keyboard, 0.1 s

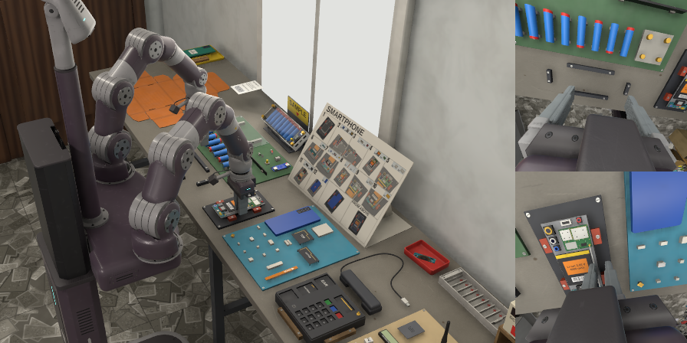R -48 1320 1672, 0 100 0, 48 0 -88, 16. L -200 1220 1951, 0 100 0, 47 0 -89, 94. Base. Camera 1354, 0 58 82, 100 0 0

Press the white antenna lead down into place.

R> d1 f2 s1
